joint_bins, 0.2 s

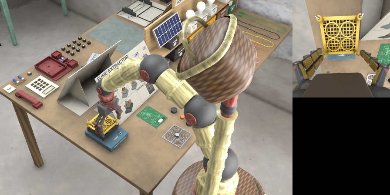R joints 5 31 32 75 0 41 -6, 675 -53 899, 0 0 -100, 2 -100 0, 130. Torso joints 278. Base. Camera -253 783 2323, 45 -55 -70, -77 -63 0

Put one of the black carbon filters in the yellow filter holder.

128 122 126 130 128 134 128 252 128 128 128 128
